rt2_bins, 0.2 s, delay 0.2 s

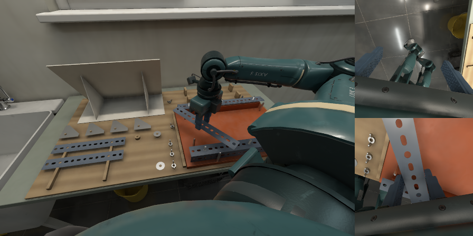R 311 -346 126, 0 1 -100, 11 -99 -1, 39. L 278 366 289, 1 0 -100, 62 -78 1, 110. Base. Head -39 43. Camera 94 -52 480, 57 -46 -68, -63 -78 0

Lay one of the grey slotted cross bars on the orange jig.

0 115 92 130 129 128 107 252 128 128 128 128 128 128 0 128 128 128 128 128
